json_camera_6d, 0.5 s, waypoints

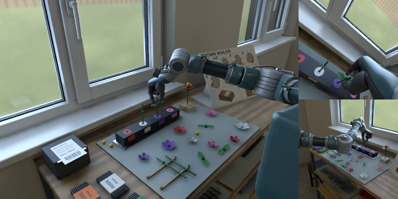R 30 7 925, 1 90 43, -69 -31 66, 8, tips 15 30 124, 16 63 126, 7 43 70, -10 41 62, -22 40 56. Base. Camera 1329, -3 -91 -42
{"arm": {"position": [0.030, 0.007, 0.925], "rotation": [-0.727, 0.304, -0.616, -0.687, -0.310, 0.657], "gripper": 0.008, "thumb": [0.015, 0.030, 0.124], "index": [0.016, 0.063, 0.126], "middle": [0.007, 0.043, 0.070], "ring": [-0.010, 0.041, 0.062], "little": [-0.022, 0.040, 0.056]}, "base": [0.000, 0.000, 0.000]}

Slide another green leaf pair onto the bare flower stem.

{"arm": {"position": [0.031, -0.008, 0.918], "rotation": [-0.730, 0.302, -0.613, -0.684, -0.311, 0.660], "gripper": 0.010, "thumb": [0.015, 0.029, 0.124], "index": [0.015, 0.064, 0.126], "middle": [0.006, 0.043, 0.074], "ring": [-0.010, 0.041, 0.064], "little": [-0.022, 0.040, 0.058]}, "base": [0.000, 0.000, 0.000]}
